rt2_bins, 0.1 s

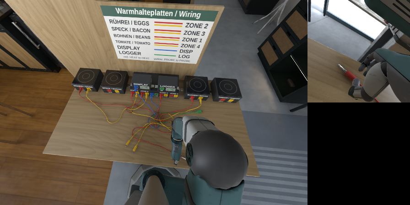R 59 309 820, 17 -3 -98, -15 -99 0, 13, tips 17 27 106, 17 67 108, 6 43 75. Base. Head 100 62. Camera -71 237 1579, -8 46 -88, 99 17 0

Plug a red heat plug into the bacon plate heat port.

0 130 128 123 128 128 126 222 128 128 128 128 128 128 128 128 128 128 128 128 128 128
